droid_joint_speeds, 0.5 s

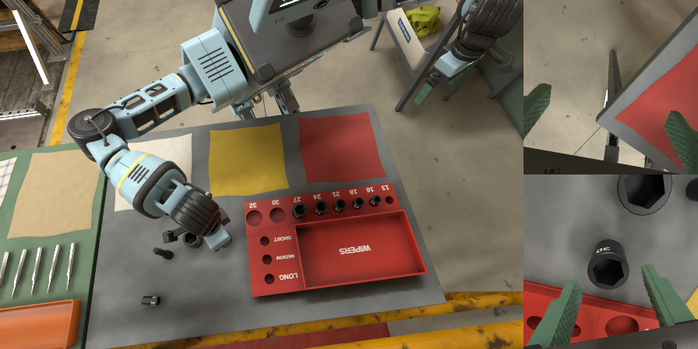R joints 2 104 37 107 -77 90 -67, 450 -463 81, 0 2 -100, -100 -4 0, 59. L joints 155 46 -95 104 -65 101 -120, 477 223 202, 0 0 -100, 0 -100 0, 110. Torso joints 277. Base. Camera 655 -416 775, -37 18 -91, 55 84 -6

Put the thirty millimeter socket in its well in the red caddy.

[-0.17, -0.03, -0.01, 0.03, -0.10, -0.16, 0.04, 0.46, 0.00, 0.00, 0.00, 0.00, 0.00, 0.00, 0.00, 0.00, -0.001, 0.000, 0.000, 0.000]
